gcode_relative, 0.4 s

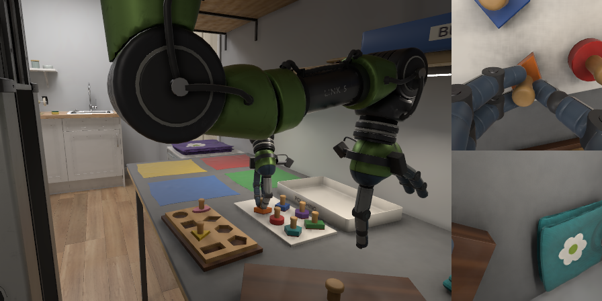R 482 -221 947, 48 0 -88, 88 0 48, 126, tips 0 -75 146, 12 74 147, -12 74 147. L 452 126 844, 0 0 -100, -31 -95 0, 4, tips 0 12 145, 12 -9 147, -12 -8 146. Base. Camera 26 -508 1147, 43 88 -20, 90 -43 1

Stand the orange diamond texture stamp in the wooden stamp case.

T2 G91 G1 X-8.8 Y0.3 Z45.4 A-0.1 B0.0 C1.2 S0.0
T2 M100 (thumb) 0.0 -1.1 -1.0
